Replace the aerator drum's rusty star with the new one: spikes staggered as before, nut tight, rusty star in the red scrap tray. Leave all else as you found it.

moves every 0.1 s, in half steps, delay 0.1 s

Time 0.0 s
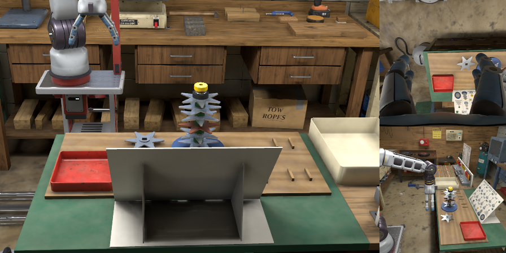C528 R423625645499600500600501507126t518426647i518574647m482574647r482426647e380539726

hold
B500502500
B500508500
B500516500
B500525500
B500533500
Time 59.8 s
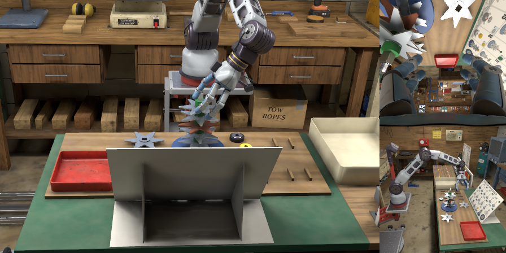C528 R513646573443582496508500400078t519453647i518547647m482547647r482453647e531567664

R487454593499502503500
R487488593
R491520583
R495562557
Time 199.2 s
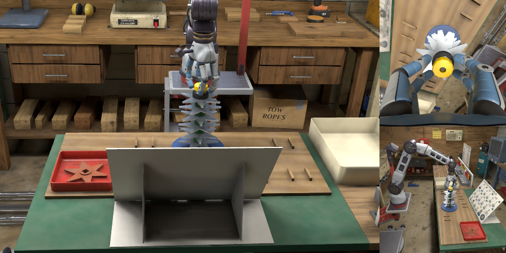C528 R513645600500600500451500587043t519470647i518530646m482529646r482471647e515549688

R500430514t500489500i500511500m500511500r500489500
R501418531t500491500i500510500m500510500r500491500
R501426559i500506500m500506500r500494500
R503438584i500503500
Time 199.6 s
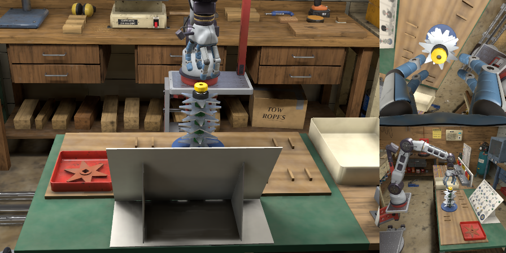C528 R513631605500600500451500587066t519458647i518541646m482541646r482459647e516546695

R502448597
R503454592
R502464571
R502476547
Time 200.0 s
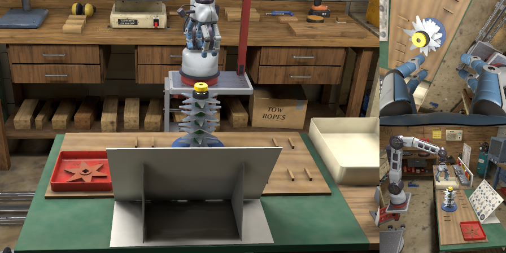C528 R514621623500600499451501587069t519457647i518543646m482543646r482458647e516541714

R501490523
hold
hold
hold
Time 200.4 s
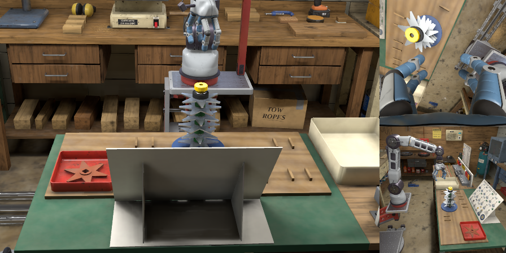C528 R514619628500600500451500587069t519457647i518543646m482543646r482457647e516540721

hold
hold
hold
hold
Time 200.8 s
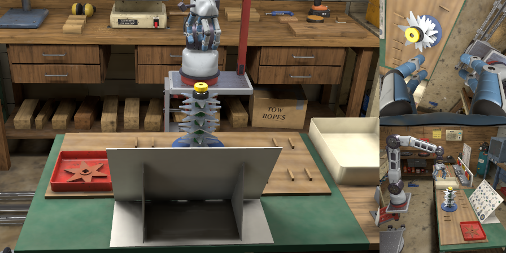C528 R514619628500600500451500587069t519457647i518543646m482543646r482457647e516540721

hold
hold
hold
hold
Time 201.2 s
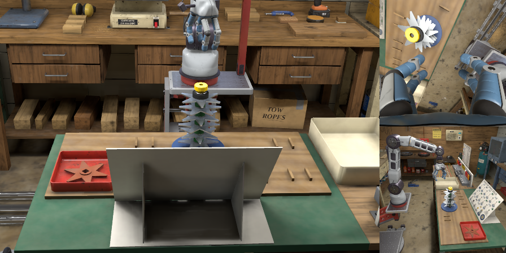C528 R514619628500600500451500587069t519457647i518543646m482543646r482457647e516540721

done
